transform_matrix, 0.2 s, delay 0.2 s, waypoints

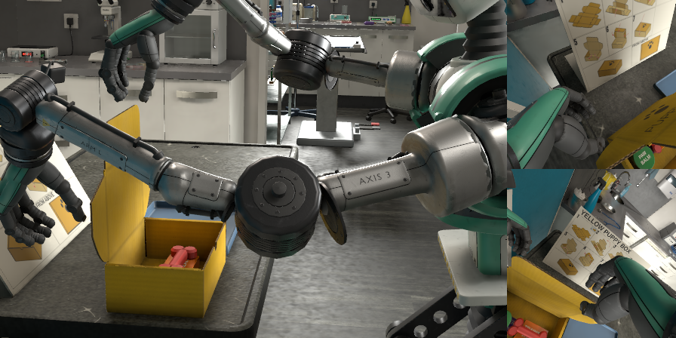R 578 -34 304, 0 1 -100, 100 1 0, 24, tips 15 27 125, 21 66 125, 4 67 125, -13 67 122, -27 69 109. L 628 155 152, -43 -43 -79, -90 22 38, 41, tips 15 -19 125, 21 -75 125, 4 -75 126, -12 -76 121, -28 -78 109. Base. Camera 238 1121 484, 12 -96 -25, -99 -13 2
right matrix: -0.012 1.000 0.002 0.578 1.000 0.012 0.009 -0.034 0.009 0.003 -1.000 0.304; gripper: 0.024; thumb: 0.015 0.027 0.125; index: 0.021 0.066 0.125; middle: 0.004 0.067 0.125; ring: -0.013 0.067 0.122; little: -0.027 0.069 0.109
left matrix: -0.011 -0.900 -0.435 0.628 -0.878 0.217 -0.427 0.155 0.479 0.377 -0.793 0.152; gripper: 0.041; thumb: 0.015 -0.019 0.125; index: 0.021 -0.075 0.125; middle: 0.004 -0.075 0.126; ring: -0.012 -0.076 0.121; little: -0.028 -0.078 0.109
base: 0.000 0.000 0.000

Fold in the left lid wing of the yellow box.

right matrix: -0.012 1.000 0.004 0.582 1.000 0.012 0.009 -0.037 0.009 0.004 -1.000 0.274; gripper: 0.015; thumb: 0.015 0.032 0.125; index: 0.021 0.062 0.125; middle: 0.004 0.063 0.125; ring: -0.013 0.062 0.122; little: -0.027 0.064 0.109
left matrix: -0.012 -0.901 -0.435 0.632 -0.877 0.218 -0.428 0.155 0.480 0.376 -0.792 0.152; gripper: 0.042; index: 0.021 -0.076 0.126
